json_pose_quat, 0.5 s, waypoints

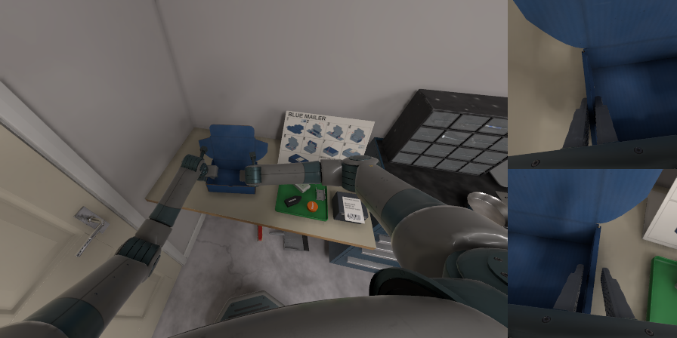R 684 -145 48, 57 -15 -81, -26 -97 0, 32. L 744 78 39, 45 -13 -88, -26 -96 0, 11. Base. Head -12 50. Camera 132 -17 794, 63 -13 -77, -21 -98 0
{"right": {"position": [0.684, -0.145, 0.048], "rotation": [0.041, 0.944, -0.123, 0.305], "gripper": 0.032}, "left": {"position": [0.744, 0.078, 0.039], "rotation": [0.034, 0.962, -0.128, 0.240], "gripper": 0.011}, "base": [0.000, 0.000, 0.000], "head": [-0.209, 0.873]}

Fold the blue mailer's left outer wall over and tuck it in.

{"right": {"position": [0.699, -0.071, 0.121], "rotation": [-0.019, 0.982, -0.129, 0.139], "gripper": 0.016}, "left": {"position": [0.743, 0.079, 0.037], "rotation": [0.044, 0.932, -0.122, 0.340], "gripper": 0.008}}
